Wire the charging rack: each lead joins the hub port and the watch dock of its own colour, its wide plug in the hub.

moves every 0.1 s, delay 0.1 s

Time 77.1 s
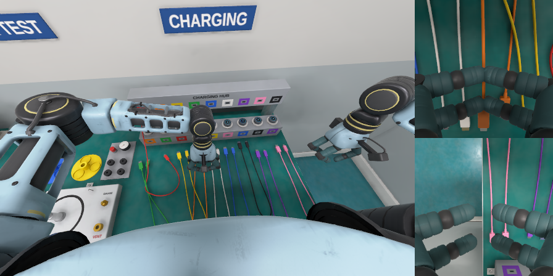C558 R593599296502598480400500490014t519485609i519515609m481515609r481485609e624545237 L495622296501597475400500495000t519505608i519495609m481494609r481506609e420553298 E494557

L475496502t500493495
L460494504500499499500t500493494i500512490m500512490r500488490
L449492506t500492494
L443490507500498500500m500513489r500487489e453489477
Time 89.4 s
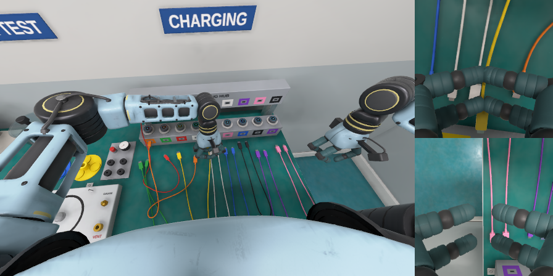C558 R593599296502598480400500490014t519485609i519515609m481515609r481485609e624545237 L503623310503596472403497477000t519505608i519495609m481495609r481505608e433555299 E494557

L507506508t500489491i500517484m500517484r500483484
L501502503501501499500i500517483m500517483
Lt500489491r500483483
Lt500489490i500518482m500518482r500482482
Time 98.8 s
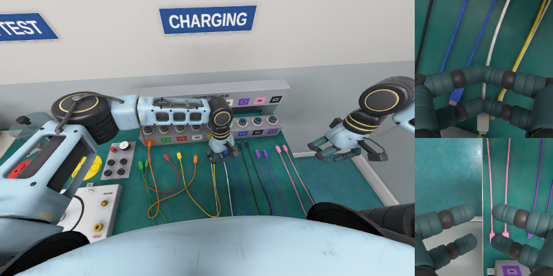C558 R593599296502598480400500490014t519485609i519515609m481515609r481485609e624545237 L513622306512597478411500454000t519504609i519495610m481494607r481505607e434554300 E494557

hold
L490499499500504500500
L480498500499509500500
L467498501498514500500
L459498503497518500500
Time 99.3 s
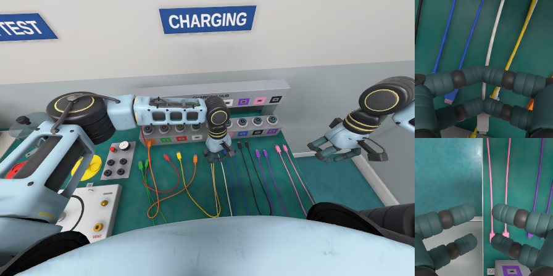C558 R593599296502598480400500490014t519485609i519515609m481515609r481485609e624545237 L507622306510597476408500461000t519504609i519495610m481494607r481505607e429554299 E494557

L454499504497521501500
L454501506497521501500
L463507510497517501500
L475511512498511501500e493500498
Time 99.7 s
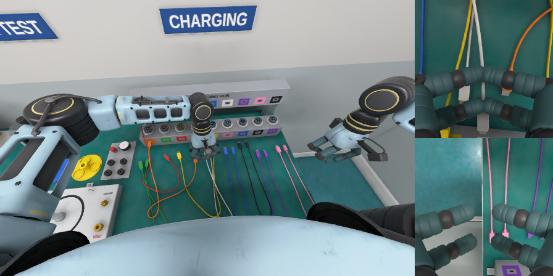C558 R593599296502598480400500490014t519485609i519515609m481515609r481485609e624545237 L493622309504596472401499484000t519504609i519495610m481494607r481505607e421554297 E494557

L486510509
L494505505500502501500
hold
hold
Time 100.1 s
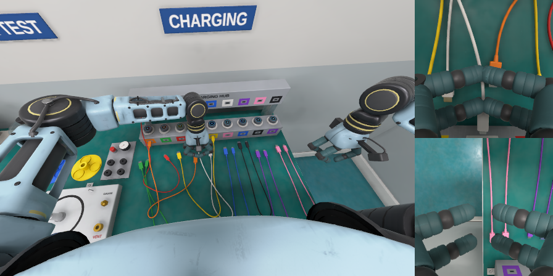C558 R593599296502598480400500490014t519485609i519515609m481515609r481485609e624545237 L489625311501595470401498489000t519504609i519495610m481494607r481505607e420554297 E494557

hold
L498501506502501500500
L498501512503501500500
L498501513
L498500509
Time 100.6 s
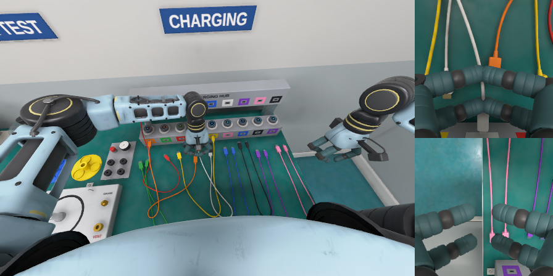C558 R593599296502598480400500490014t519485609i519515609m481515609r481485609e624545237 L489625314501596472401498490000t519504609i519495610m481494607r481505607e421554298 E494557

L498500506
L499500506
L499500508
L498499511
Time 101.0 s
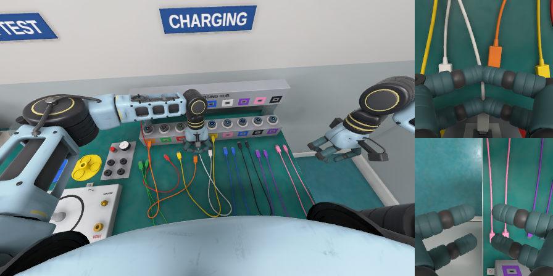C558 R593599296502598480400500490014t519485609i519515609m481515609r481485609e624545238 L489625317501596472401498490000t519504609i519495610m481494607r481505607e422555298 E494557

L497499514
L496499516m500516484r500484483
L497500513
hold
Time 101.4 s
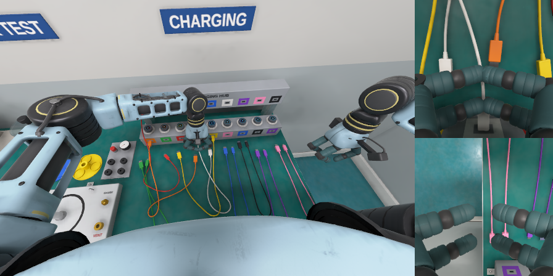C557 R593599297502598481400500490014t519485609i519515609m481515609r481485609e624545239 L488625320501596473401498490000t519504609i519495610m481494608r481506608e423555299 E494557

L499500505r500483482
L499500501
L499500498
L499500497
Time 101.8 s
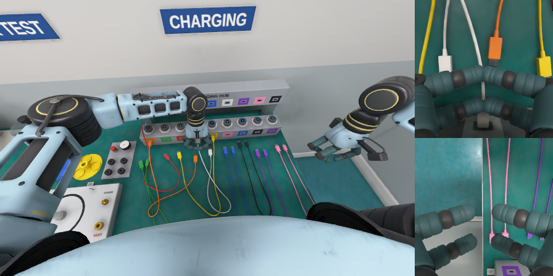C558 R593599296502598480400500490014t519485609i519515609m481515609r481485609e624545238 L488625320501596473401498490000t519504609i519495610m481494608r481506608e423555299 E494557

hold
hold
L499499499
L499500501
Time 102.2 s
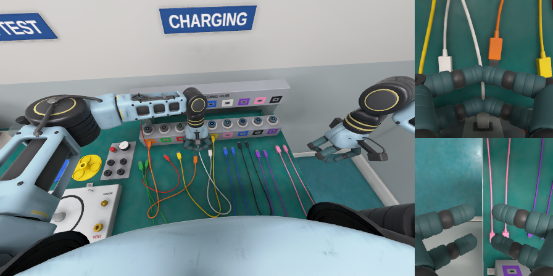C558 R593599296502598480400500490014t519485609i519515609m481515609r481485609e624545237 L488625319501596473401498490000t519504609i519495610m481494608r481505608e422555298 E494557

hold
L499500501
hold
hold
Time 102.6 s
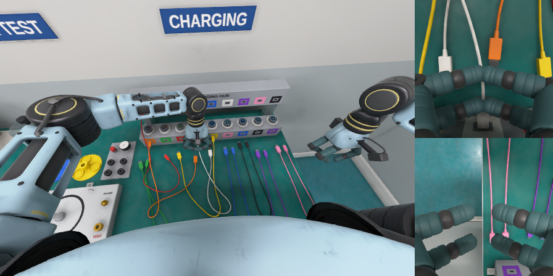C558 R593599296502598480400500490014t519485609i519515609m481515609r481485609e624545238 L488625319501596473401498490000t519504609i519495610m481494608r481505608e423555298 E494557

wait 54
Lt500489490i500518481m500514486r500486486
Lt500499496i500507492m500504495r500496495
Lt500509500i500494498m500494500r500507500
Lt500511500i500490499m500491501r500510501
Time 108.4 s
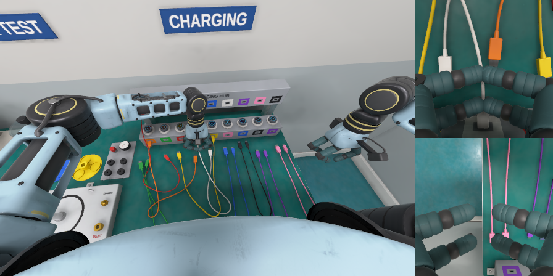C558 R593599296502598480400500490014t519485609i519515609m481515609r481485609e624545238 L488625319501596473401498490000t519505608i519495609m481493607r481506607e423555298 E494557

Lm500490502r500511502
Li500494501m500491503r500509503
Lm500495502r500503501
Lm500500501
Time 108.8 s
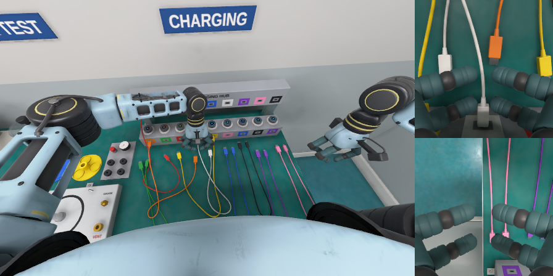C558 R593599296502598480400500490014t519485609i519515609m481515609r481485609e624545237 L488625319501596473401498490013t519515609i519485609m481484609r481516609e423555298 E494557

Lr500498500
L499499498
L499498498r500499500
L499497498
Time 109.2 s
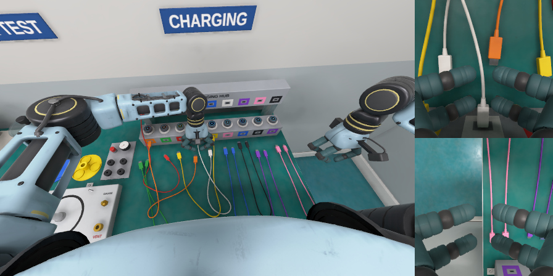C558 R593599296502598480400500490014t519485609i519515609m481515609r481485609e624545237 L488625319501596473401498490014t519515609i519485609m481484609r481515609e422555298 E494557

L499491492
L498483485
L490480473501496499500
L479482464501491499500e462488488
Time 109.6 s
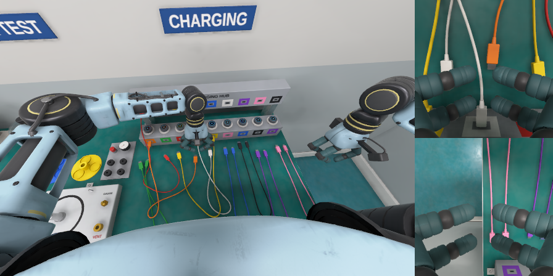C558 R593599296502598480400500490014t519485609i519515609m481515609r481485609e624545237 L487621315501596473401498489014t519515609i519485609m481485609r481515609e418553297 E494557

L469491457501486499500e451489481
L463499456501484499500
L467509463501486499500
L476517474500490500500
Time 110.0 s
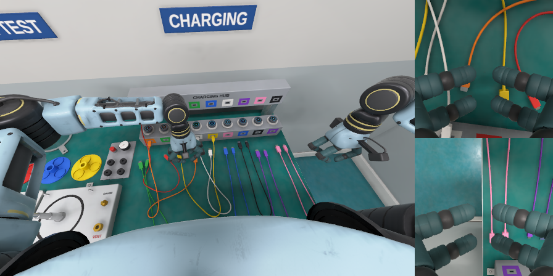C558 R593599296502598480400500490014t519485609i519515609m481515609r481485609e625545237 L477619301507597477404500472014t519515609i519485609m481485609r481515609e402550290 E494557

L487517486
hold
hold
hold
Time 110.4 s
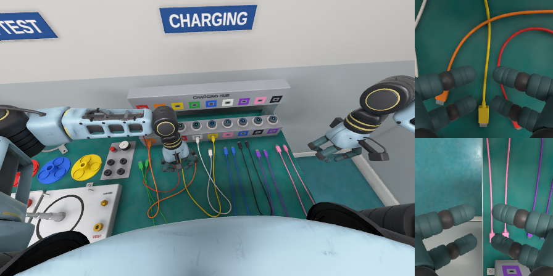C558 R593599296502598480400500490014t519485609i519515609m481515609r481485609e624545237 L474623298508597476405500468014t519515609i519485609m481485609r481515609e399552287 E494557

L499500498
Lt500498501i500502500m500503500r500498500
L497505503t500495501i500504500m500505500r500495500
L496511509t500497500i500503500m500503499r500497500
L494516513t500496496i500508495m500507495r500492495
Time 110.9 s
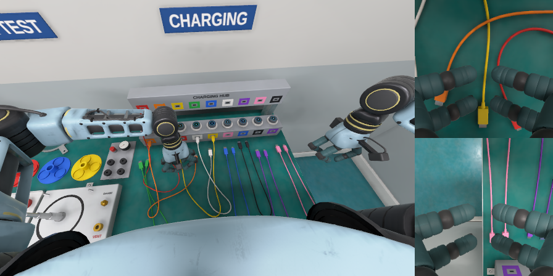C558 R593599296502598480400500490014t519485609i519515609m481515609r481485609e624545238 L473624298508597476405500468009t519512609i519487609m481488609r481513609e399552288 E494557

L494519514501501500500t500498499i500502499m500503499r500498499
L495519511t500494496i500508494m500509494r500492494
L496517507t500501502i500498502m500499502r500502502
L497513504t500501502
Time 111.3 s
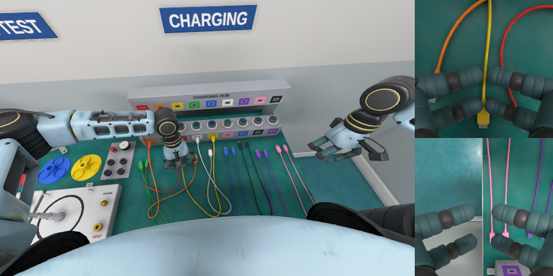C558 R593599296502598480400500490014t519485609i519515609m481515609r481485609e624545237 L472631303507597476405500469000t519508606i519493606m481493606r481507606e400555288 E494557

L498508503r500503503
L499505502i500498502
hold
hold
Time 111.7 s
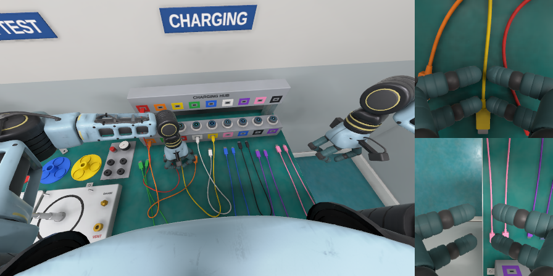C558 R593599296502598480400500490014t519485609i519515609m481515609r481485609e624545237 L471634304507597477405500469004t519510609i519490609m481490608r481510609e400557288 E494557

Lt500498500i500502500m500502500r500498500
Lt500495500i500505500m500505500r500495500
Lt500495500
L499499499t500496500i500505500m500502500r500500501
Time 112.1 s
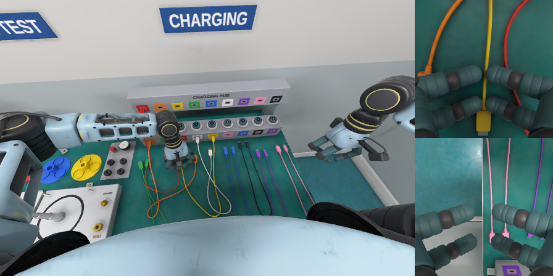C558 R593599296502598480400500490014t519485609i519515609m481515609r481485609e624545237 L471634304507597477405500469000t519507609i519492609m481492609r481508609e400556288 E494557

Lt500497498i500504497m500505497r500495497
Li500505497
L499499499m500505497r500494497
Li500504497
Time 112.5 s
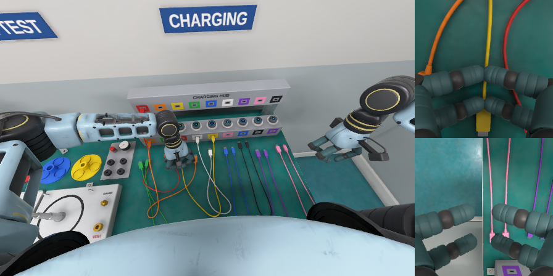C558 R593599296502598480400500490014t519485609i519515609m481515609r481485609e624545238 L471634304507597477405500469000t519506609i519494609m481494608r481506608e400556288 E494557

L499498500t500497498
Li500505497m500505497r500495497
L500498499t500496497i500506496m500506496r500495496
L500494498i500506495r500494495
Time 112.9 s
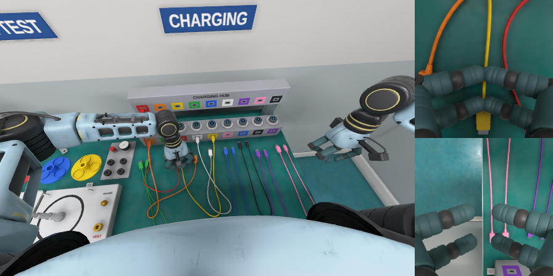C558 R593599296502598480400500490014t519485609i519515609m481515609r481485609e624545237 L471633304507597477405500469000t519506609i519494609m481494609r481506609e400556288 E494557

L500489497t500495497i500507495m500507495r500493495
L501481495r500493494
L501475493t500495496i500508494m500508494r500492494
L501474492t500495496m500509494e496487499
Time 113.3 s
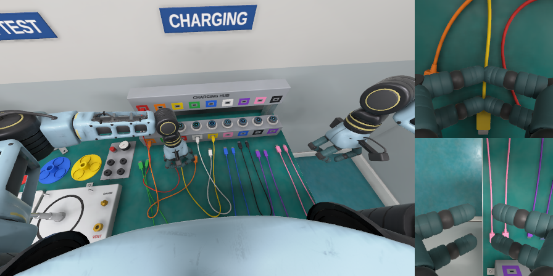C558 R593599296502598480400500490014t519485609i519515609m481515609r481485609e624545237 L472629303507597477405500469000t519505609i519494609m481494609r481506609e399554288 E494557

L501477493t500494496i500509493m500509493r500491493e496487499
L500485495t500494495m500510492r500490492
L500492497i500510492
Lt500493495i500511492m500511491r500489491
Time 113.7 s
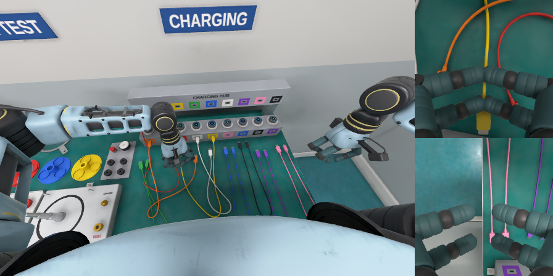C558 R593599296502598480400500490014t519485609i519515609m481515609r481485609e624545238 L472622301507597477405500469000t519505608i519494609m481494609r481506609e398551287 E494557

Li500511491
Lt500493495i500512491m500512490r500488490
Lt500492494i500512490m500513489r500488489
L499493501500501499500r500487489
L499483505500502499500t500492493i500513489m500513488r500487488
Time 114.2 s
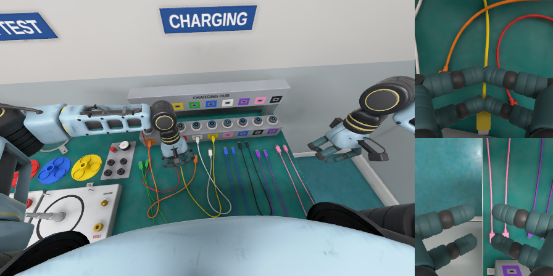C558 R593599296502598480400500490014t519485609i519515609m481515609r481485609e624545237 L472621302507597477405500469000t519505608i519495608m481494609r481506609e398551287 E494557

L499472516500504500500m500514488r500486488
L498466528500507500500t500491493i500514488m500514487r500486487
L498463536500509500500i500514487m500515486r500485486
L498462541500510500500t500491492i500515487
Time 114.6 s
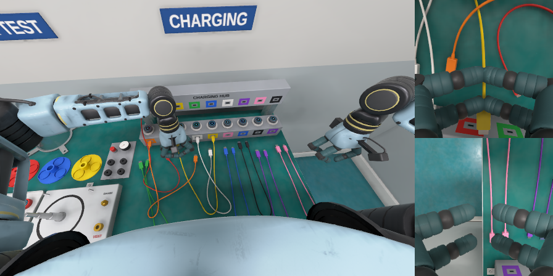C558 R593599296502598480400500490014t519485609i519515609m481515609r481485609e624545237 L472611310506597476403500476000t519504608i519495608m481494609r481506609e400547289 E494557

L498463542501511500500t500490492i500515486m500516485r500484485e520484512
L497465542501511500500i500516486e522483512
L497474538501509500500t500490491i500516485m500517484r500483484
L497485532
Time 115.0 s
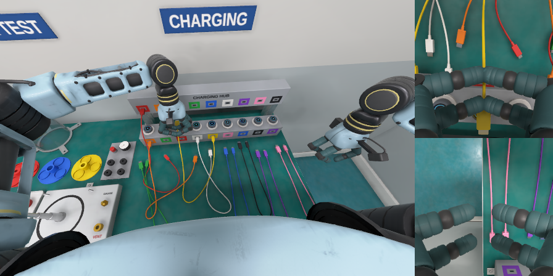C558 R593599296502598480400500490014t519485609i519515609m481515609r481485609e624545237 L471599325503597476401500488000t519504608i519495608m481494609r481506609e407541293 E494557

L498494521501503500500t500489490i500517484m500518482r500482482
L498498510
Li500517483m500518481r500482481
Lt500488490i500518483m500519481r500481481
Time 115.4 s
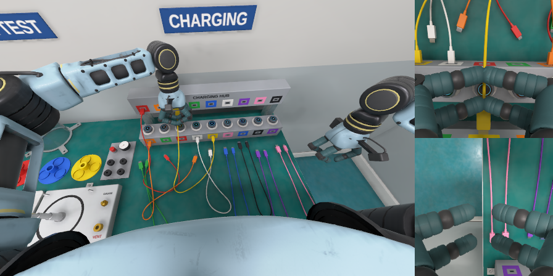C558 R593599296502598480400500490014t519485609i519515609m481515609r481485609e624545237 L471597330503597476400500491000t519504608i519495608m481495609r481506609e410541294 E494557

Lt500488489i500518482m500519480r500481480
Li500519481
L499500504m500520479r500480479
L498499510500499501500
L497499512
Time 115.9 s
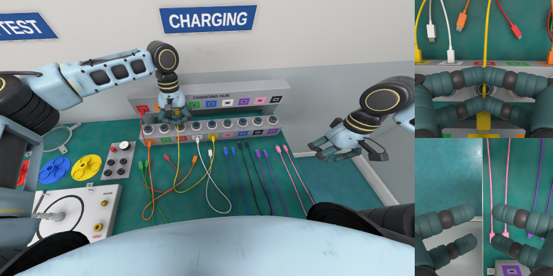C558 R593599296502598480400500490014t519485609i519515609m481515609r481485609e624545237 L470597331502597476400500491000t519504608i519495608m481495609r481506609e411541295 E494557

L498500510
L498500507
L498500506
L498499507
